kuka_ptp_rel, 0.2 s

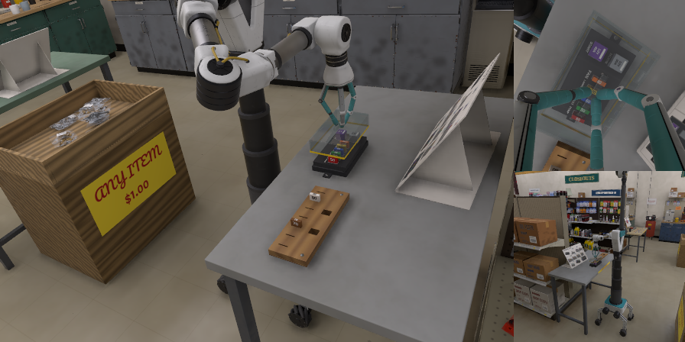R joints 61 47 -82 134 67 -88 83, 403 -93 1008, 1 10 -99, 100 2 1, 9, tips 0 -20 199, 6 -2 199, -6 -2 199. Torso joints 531. Base. Camera 884 -1143 1636, -52 65 -55, 83 54 -15

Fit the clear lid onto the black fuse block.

PTP_REL {A1 -0.26, A2 -0.90, A3 -0.39, A4 -2.28, A5 0.74, A6 0.31, A7 -1.90}
GRIP(6.9)
